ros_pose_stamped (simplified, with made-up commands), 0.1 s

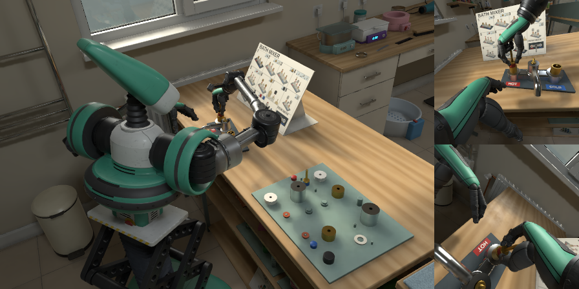R 609 49 96, -5 3 -100, 48 88 0, 16, tips 15 30 124, 23 59 125, 7 62 125, -10 43 56, -22 42 51. L 483 149 74, -6 -46 -89, -97 23 -5, 96, tips 15 12 123, 21 -106 124, 4 -106 125, -13 -107 122, -28 -104 102. Base. Camera -574 -740 927, 67 47 -58, 51 -85 -10
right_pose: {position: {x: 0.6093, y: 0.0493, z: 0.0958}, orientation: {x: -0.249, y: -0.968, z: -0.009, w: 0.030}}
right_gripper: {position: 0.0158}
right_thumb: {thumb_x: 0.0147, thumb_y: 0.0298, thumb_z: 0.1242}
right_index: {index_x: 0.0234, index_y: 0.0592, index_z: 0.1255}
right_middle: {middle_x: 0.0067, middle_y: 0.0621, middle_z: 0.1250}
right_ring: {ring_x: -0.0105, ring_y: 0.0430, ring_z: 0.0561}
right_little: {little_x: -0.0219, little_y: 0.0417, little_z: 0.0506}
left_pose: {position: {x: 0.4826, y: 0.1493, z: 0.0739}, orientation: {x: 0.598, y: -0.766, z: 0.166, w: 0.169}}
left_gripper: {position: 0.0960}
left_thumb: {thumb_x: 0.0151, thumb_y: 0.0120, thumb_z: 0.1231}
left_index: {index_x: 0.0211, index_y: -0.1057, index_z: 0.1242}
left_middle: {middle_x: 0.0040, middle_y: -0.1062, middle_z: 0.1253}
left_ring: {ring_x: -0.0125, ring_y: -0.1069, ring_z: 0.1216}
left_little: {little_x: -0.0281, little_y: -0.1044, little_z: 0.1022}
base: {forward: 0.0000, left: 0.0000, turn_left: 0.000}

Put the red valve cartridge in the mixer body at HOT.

right_pose: {position: {x: 0.6075, y: 0.0506, z: 0.0937}, orientation: {x: -0.249, y: -0.968, z: -0.005, w: 0.008}}
right_gripper: {position: 0.0011}
right_thumb: {thumb_x: 0.0158, thumb_y: 0.0402, thumb_z: 0.1216}
right_index: {index_x: 0.0224, index_y: 0.0544, index_z: 0.1238}
right_middle: {middle_x: 0.0060, middle_y: 0.0579, middle_z: 0.1232}
right_ring: {ring_x: -0.0102, ring_y: 0.0429, ring_z: 0.0559}
right_little: {little_x: -0.0215, little_y: 0.0417, little_z: 0.0506}
left_pose: {position: {x: 0.4824, y: 0.1493, z: 0.0740}, orientation: {x: 0.598, y: -0.766, z: 0.166, w: 0.169}}
base: {forward: 0.0000, left: -0.0001, turn_left: 0.000}
